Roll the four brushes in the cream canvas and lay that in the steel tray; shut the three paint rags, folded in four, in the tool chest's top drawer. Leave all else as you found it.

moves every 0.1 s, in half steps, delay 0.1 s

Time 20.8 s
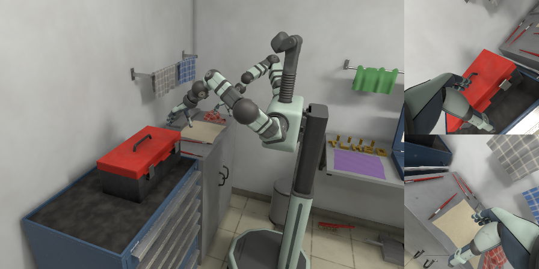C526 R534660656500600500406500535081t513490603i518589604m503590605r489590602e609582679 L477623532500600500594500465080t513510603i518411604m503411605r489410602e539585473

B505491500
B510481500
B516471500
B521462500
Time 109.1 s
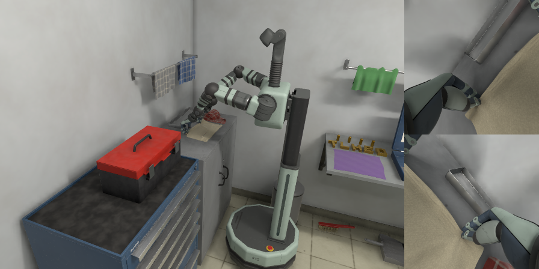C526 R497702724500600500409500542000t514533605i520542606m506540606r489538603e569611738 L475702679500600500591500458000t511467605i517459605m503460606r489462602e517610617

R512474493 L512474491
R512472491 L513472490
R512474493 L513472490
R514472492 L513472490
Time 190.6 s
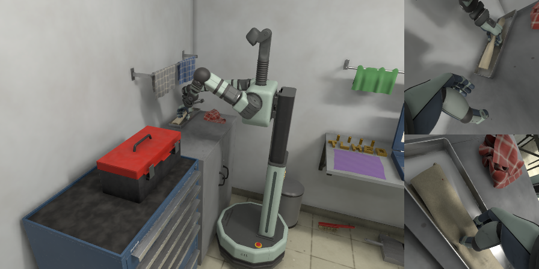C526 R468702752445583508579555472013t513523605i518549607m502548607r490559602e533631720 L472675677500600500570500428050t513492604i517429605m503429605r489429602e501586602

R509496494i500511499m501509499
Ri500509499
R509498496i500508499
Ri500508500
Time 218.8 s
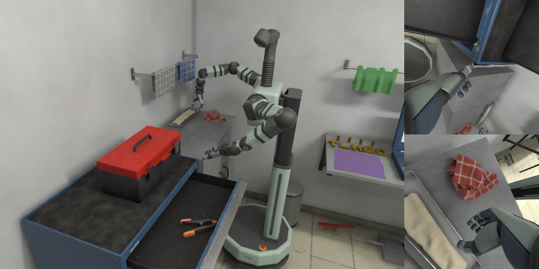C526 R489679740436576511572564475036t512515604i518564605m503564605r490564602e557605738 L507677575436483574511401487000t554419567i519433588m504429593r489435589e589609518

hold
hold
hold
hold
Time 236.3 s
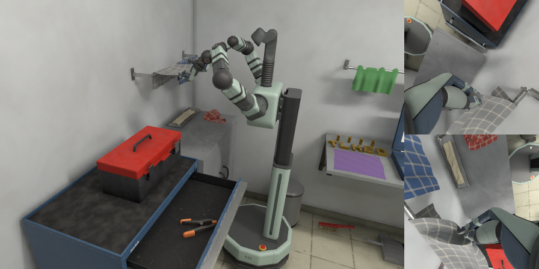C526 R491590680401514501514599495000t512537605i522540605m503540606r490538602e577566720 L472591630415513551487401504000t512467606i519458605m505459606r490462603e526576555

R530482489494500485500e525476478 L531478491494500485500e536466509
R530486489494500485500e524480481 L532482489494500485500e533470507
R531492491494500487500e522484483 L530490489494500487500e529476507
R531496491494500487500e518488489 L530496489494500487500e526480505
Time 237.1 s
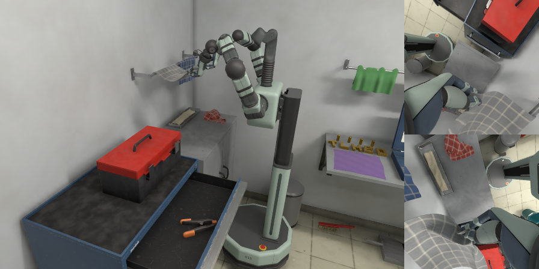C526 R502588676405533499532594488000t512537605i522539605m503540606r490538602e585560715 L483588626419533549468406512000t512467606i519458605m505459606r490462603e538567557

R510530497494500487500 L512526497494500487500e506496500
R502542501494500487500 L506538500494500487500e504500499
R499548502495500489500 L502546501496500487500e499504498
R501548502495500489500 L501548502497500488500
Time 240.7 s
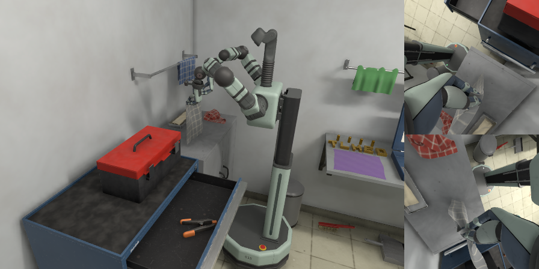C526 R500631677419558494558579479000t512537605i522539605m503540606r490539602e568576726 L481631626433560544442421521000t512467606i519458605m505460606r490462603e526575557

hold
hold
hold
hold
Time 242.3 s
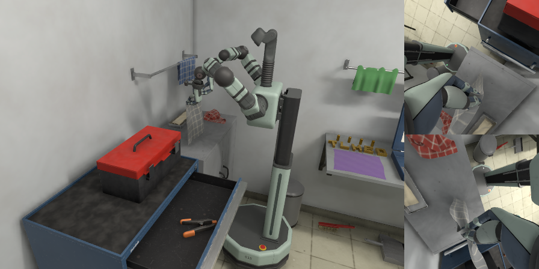C526 R500631677419558494558579479000t512537605i522539605m503540606r490539602e568576726 L481631626433560544442421521000t512467606i519458605m505460606r490462603e526575557

hold
hold
hold
hold
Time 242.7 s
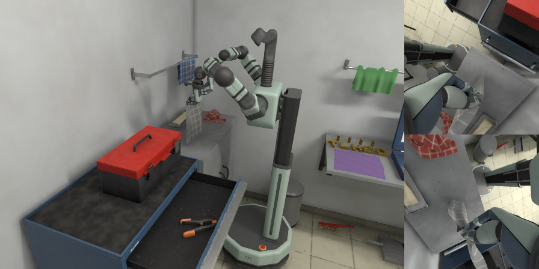C526 R500631677419558494558579479000t512537605i522539605m503540606r490539602e568576726 L481631626433560544442421521000t512467606i519458605m505460606r490462603e526575557

hold
hold
R504500499
R507502496 L507502496
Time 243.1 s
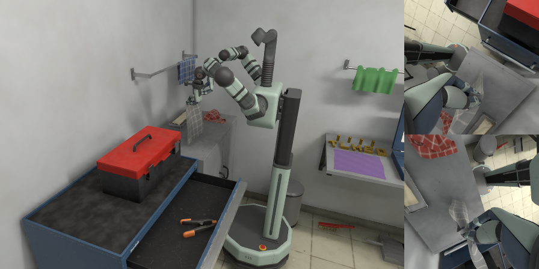C526 R500631677419558494558579479000t512537605i522539605m503540606r490539602e568576726 L481631626433560544442421521000t512467606i519458605m505460606r490462603e526575557

R512506490 L512506492
R517510485e490508503 L517508485
R519512480e475526507 L520510482
R519514478e455550509 L519512480
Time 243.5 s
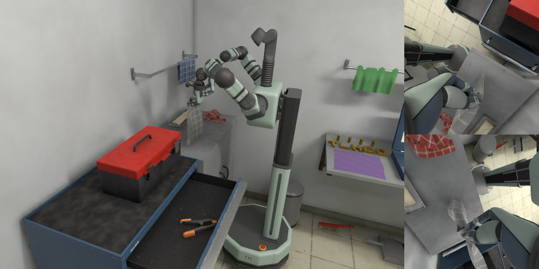C526 R502633674419558494558579479000t512537605i522539605m503540606r490539602e566578727 L484633623433560544443421521000t512467606i519458605m505460606r490462603e526577553

R518514483e446566509 L516514483
R508516492e458554506 L507518490499500498500
R499518498499500498500e475532501 L501520496
R492520502e489512499 L492520502498500499500
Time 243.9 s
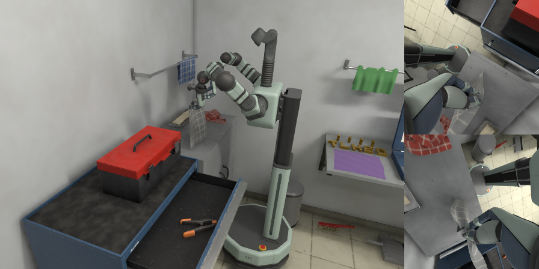C526 R504636671419558494558579479000t512537605i522539605m503540606r490539602e558588728 L485636621434561544442421521000t512467606i519458605m505460606r490462603e527579550

R485520506498502499500e500500500 L486520508498500499500
R480520510498502499500e504494499 L480520512499500498500
R477520513499500498500e503492497 L476520511499500498500
R472520512e500492494 L472518512499500498500
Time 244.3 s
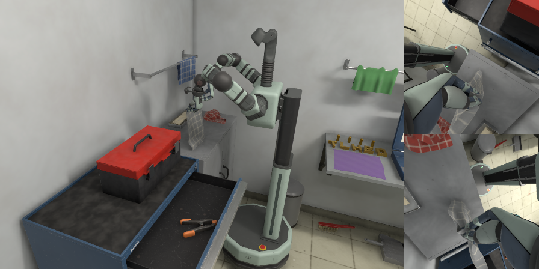C526 R500641673420559494559578478000t512537605i522539605m503540606r490539602e557589728 L481641622435562543441422522000t512467606i519458605m505460606r490462603e524580553

R470520512499500498500e498494492 L470518512499500498500
R471520514 L472522512
R473522514498500499500 L472524512499500498500
R474528511 L473526514
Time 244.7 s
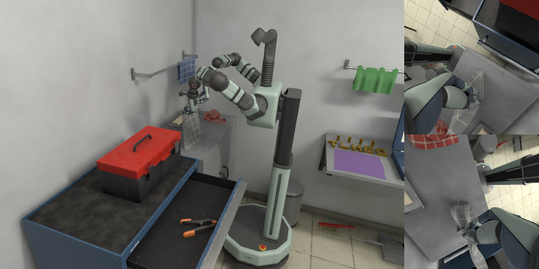C526 R492646675421561493560576477000t512537605i522539605m503540606r490539602e556588726 L474647625436564543439424522000t512467606i519458605m505460606r490462603e519581558

R475530513499500498500 L475528513499500498500
R474530511 L474530511499500498500
R474530511499500498500 L474530511498500499500
R474530511 L474528511499500498500
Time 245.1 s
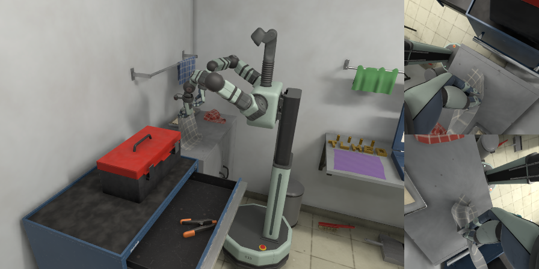C526 R486652678422562493561575477000t512537605i522539605m503540606r490539602e554591725 L468653627437565542438425523000t512467606i519458605m505460606r490462603e515583562

R474530511499500498500e479528493 L474528511499500498500
R474528511498500499500 L474530511499500498500
R474530511498500499500 L475530513499500498500
R475530513499500498500 L474530511499500498500
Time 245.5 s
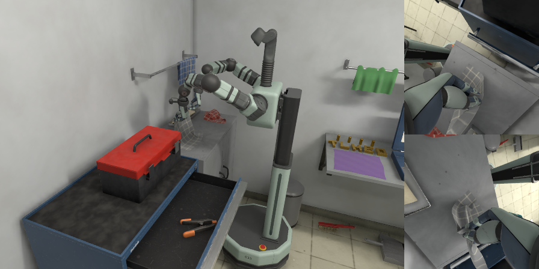C526 R480659680423563492563574476000t512537605i522539605m503540606r490539602e550596724 L461659630438566542437426523000t512467606i519458605m505460606r490462603e511586567

R475530513499500498500 L474528511499500498500
R474528511499500498500 L474528511498500499500
R474530511499500498500 L474530511498500499500
R474530511499500498500 L474530511499500498500
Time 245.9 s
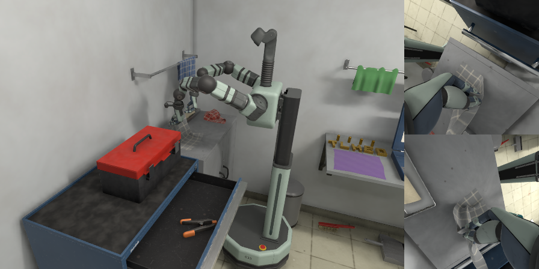C526 R473667683424565492565573476000t512537605i522539605m503540606r490539602e545601720 L454667632439568541435428524000t512467606i519458605m505460606r490462603e506590575

R474530511 L474530511499500498500
R474530511498500499500 L474530511499500498500
R476528511 L476528511499500498500
R482522509499500498500 L482522509
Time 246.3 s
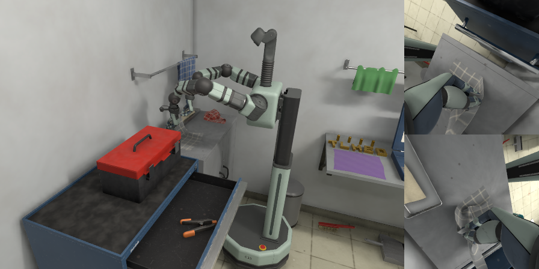C526 R467673685425566491566571475000t512537605i522539605m503540606r490539602e543605717 L449673634440569541434429525000t512467606i519458605m505460606r490462603e504594580

R488514508 L488514508
R495506504 L495506504500500500500
hold
hold
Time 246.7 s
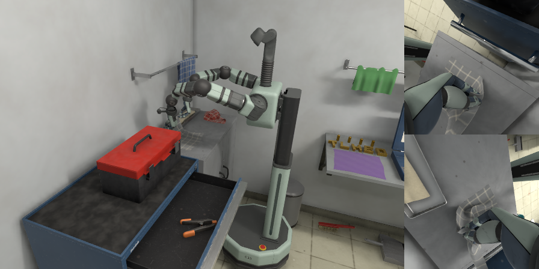C526 R464676686426566491566571475000t512537605i522539605m503540606r490539602e540607713 L446676636441570541434429525000t512467606i519458605m505460606r490462603e502597584

hold
R504500501
hold
hold
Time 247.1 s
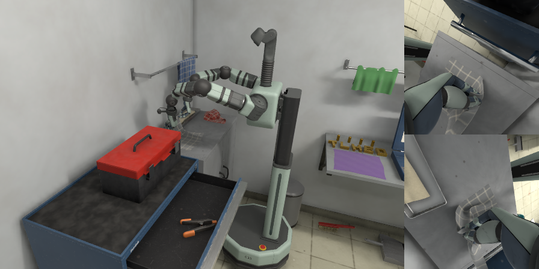C526 R464676686426566491566571475000t512537605i522539605m503540606r490539602e540607713 L446676636441570541434429525000t512467606i519458605m505460606r490462603e502597584

R510502499 L510502497
R520506497 L519506495
R528512494499500498500 L527510492
R533514493 L533514491499500498500
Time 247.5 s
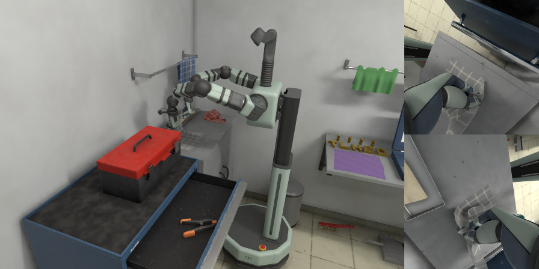C526 R466677685426566491566571475000t512537605i522539605m503540606r490539602e541607715 L448677635441570541434429525000t512467606i519458605m505460606r490462603e502597582

R535516492 L537516490
R535518492498500499500 L537516490
R536518494 L537514490499500498500
R536516494499500498500 L535516490
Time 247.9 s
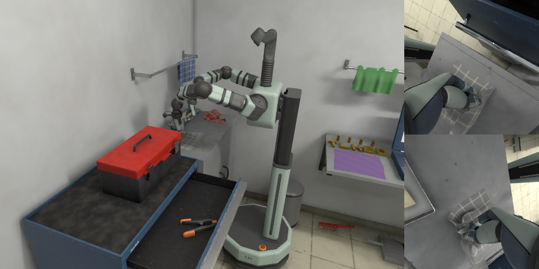C526 R473681684427567491567570475000t512537605i522539605m503540606r490539602e543609720 L455681633441570540433430525000t512467606i519458605m505460606r490462603e502597577

R533516493499500498500 L532516489
R531516493499500498500 L532516489499500498500
R531516493499500498500 L533516491499500496500
R532516495499500498500 L533516491
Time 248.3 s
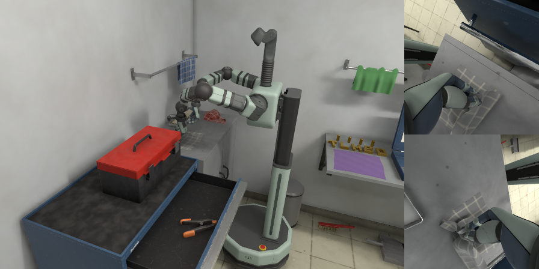C526 R480685682427568491568569475000t512537605i522539605m503540606r490539602e545611724 L462685630442571540432431525000t512467606i519458605m505460606r490462603e503598573

R532516495497500497500 L531516491498500499500
R532516495 L531516491
R530516496499500498500 L531514491499500498500
R529514494499500498500 L529514492499500496500
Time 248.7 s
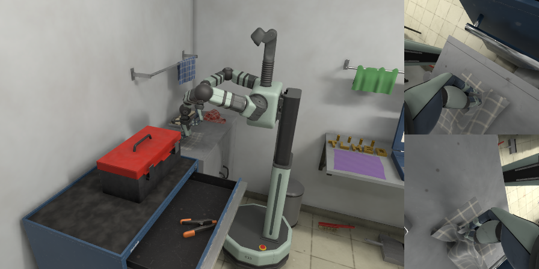C526 R486689681429569490569567474000t512537605i522539605m503540606r490539602e546613728 L468689628443572539431432526000t512467606i519458605m505460606r490462603e503599571

R528514494499500496500 L527514492
R524514495 L525516493499500496500
R522516498499500498500 L523514494
R522514498499500498500 L523514494499502498500
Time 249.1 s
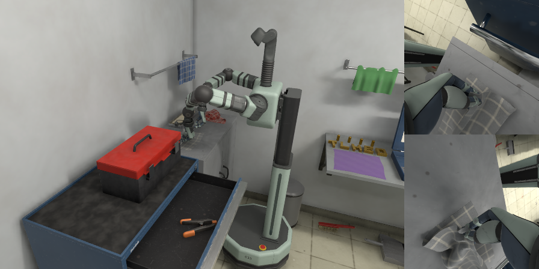C526 R491692680430571490570566474000t512537605i522539605m503540606r490539602e547615729 L473692627445574539429434526000t512467606i519458605m505460606r490462603e503601569

R522514496499500496500 L521514494499500498500
R520514497 L521514494499500498500
R518514497 L517514495499500498500
R514514498 L513514496
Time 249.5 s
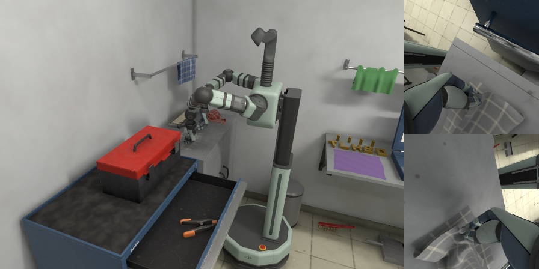C526 R495696679431572489572565474000t512537605i522539605m503540606r490539602e548616731 L477696626446575539429435526000t512467606i519458605m505460606r490462603e503602568

R512514497 L512514497
R510514497 L510514497
R508512498 L508512498
R506508500 L506508498
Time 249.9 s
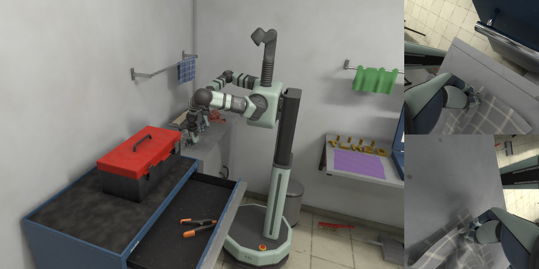C526 R497699678431572489572565473000t512537605i522539605m503540606r490539602e548619731 L479699625447575539428435526000t512467606i519458605m505460606r490462603e502604567

hold
hold
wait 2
R507500496 L508498498
R510500493 L512500497e499508498
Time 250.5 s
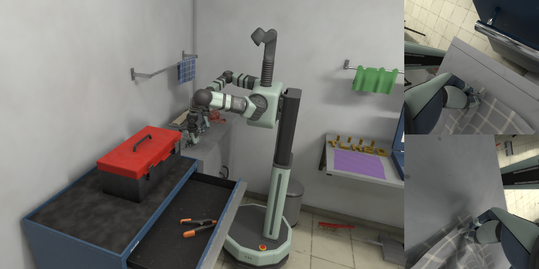C526 R497700678431572489572565474000t512537605i522539605m503540606r490539602e548619731 L479700625447575539428436527000t512467606i519458605m505460606r490462603e502604567

R510502493 L512502499e498510499
R507502496 L508504500
R502506499 L502506501
R500508500 L501508502
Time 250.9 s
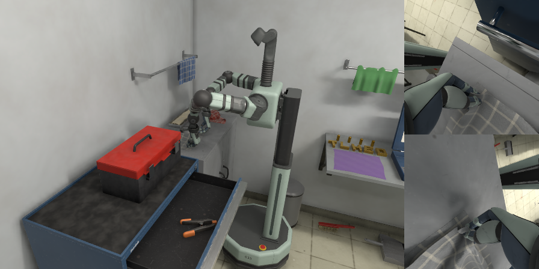C526 R499701677431572489572565474000t512537605i522539605m503540606r490539602e548620731 L481701625447575539428436527000t512467606i519458605m505460606r490462603e502606567

R501504502
L500500500
L502498499
R502498499
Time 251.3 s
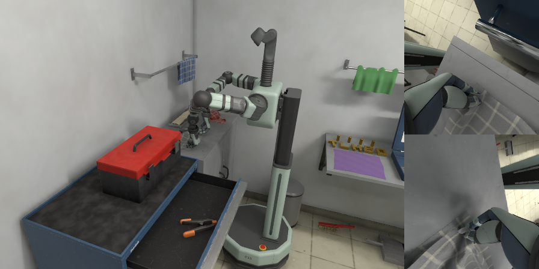C526 R498702677431572489572565474000t512537605i522539605m503540606r490539602e548620731 L481702625447575539428436527000t512467606i519458605m505460606r490462603e502606567

hold
hold
Rt503517493i495494497m501495497r500502500 Lt503479491i498511495m499505497r499497500
Rt501502498i496503500m500506499r500507500 L502496501t501494496i499498499m498495499r499489500
Rt501488500i497514501m500513500r499515501 Lt500508498i499487500m499486500r499482500
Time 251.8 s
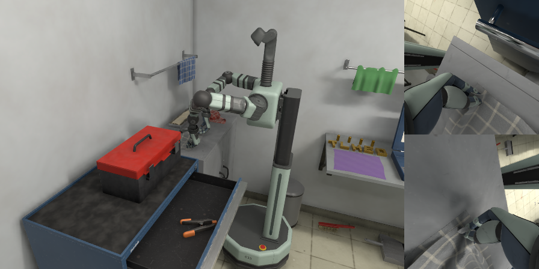C526 R498702677431572489572565474000t511537604i520540605m503540606r490540602e547620731 L481702625447575539428436527000t513467606i521459605m505460605r489461602e502606567

Rt502484500i498517500m500514500r500516500 Lt500512499i499484501m499487500r500487500
Rt503483500i499517498m501514499r500512500 Lt500514500i499485500m499486500r501492499
Rt501491500i499509499m500508499r500507499 Lt500508500i499493500m499493500r501495500
Rt500497500i500503500m500503500 Lt500502500m500496500
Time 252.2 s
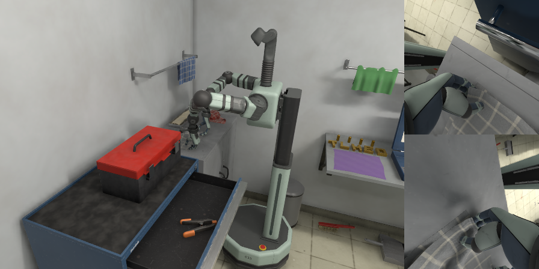C526 R498702677431572489572565474025t513520604i518557604m504558605r489557602e547620731 L481701625447575539428436527024t512479604i518442605m503443605r489445602e502606567

Rt499501500i500501501r500501500 Li499500500
R504498499i500501501 Lr500499500
L502498499
R502496501
R502496501 L504496499
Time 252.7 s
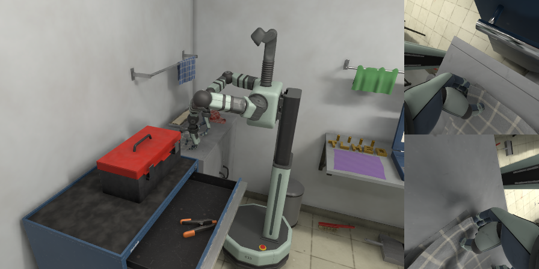C526 R498701677431572489572564474024t512521604i517557605m503558605r489558602e548620731 L481701625447575539428436527024t513479604i517442605m503442605r490442602e502606567

hold
hold
R502496499 L502496499
hold
hold
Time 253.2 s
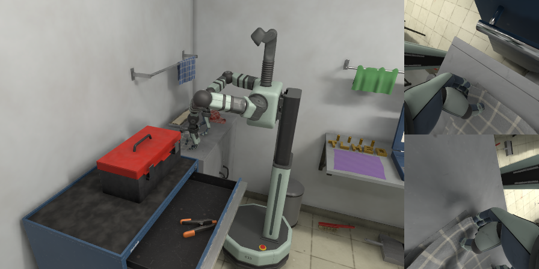C526 R498701677431572489572565474024t512521604i517558605m503558605r489558602e548620731 L481701625447575539428436527024t513479604i517442605m503442605r490442602e502606566

R504498501
L502498501
R504498501 L504498501
R506498498 L508498498
R512498497 L512496497
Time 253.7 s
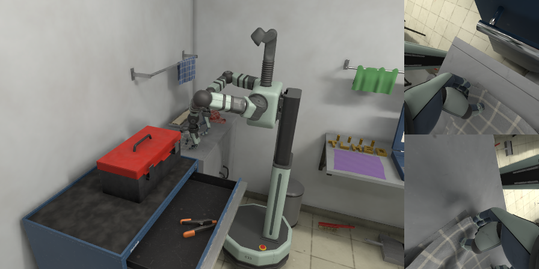C526 R499701677431572489572565474024t512521604i517558605m503558605r489558602e548620731 L481701625447575539428436527024t513479604i517442605m503442605r490442602e502606566

R517496495 L515496496
R520496497 L517496495
R519496495 L519496493
R519496495 L519496495
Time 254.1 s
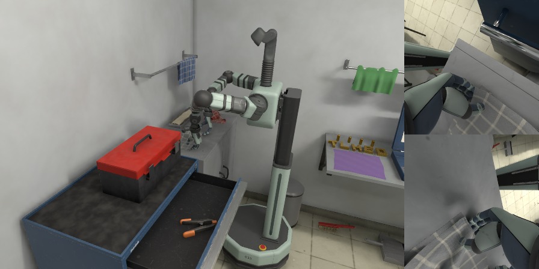C526 R502700676431572489572565474024t512521604i517558605m503558605r489558602e548619732 L484700623447575539428435527024t513479604i517442605m503442605r490442602e503605565

R519496495 L517496495
R518492497499500498500e504504505 L517494495498500499500
R519486501500502494500 L519488493497500497500
R520480505500504492500 L519478495496500495500
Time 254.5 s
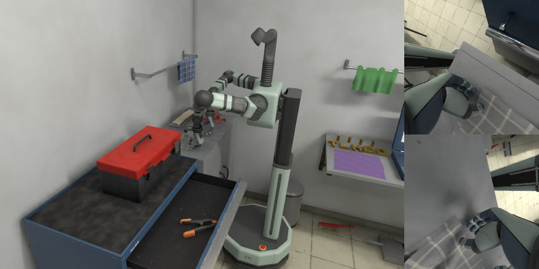C526 R506699676433573490573563473024t512521604i517558605m503558605r489558602e549619733 L488699622448576538428437527024t513479604i517442605m503442605r490442602e503604563

R521470507501504489500 L517470495495498491500
R522466506501504487500 L517466495493498490500
R521464509501504487500 L517464495493498490500
R519468509501504487500 L517466495493498491500
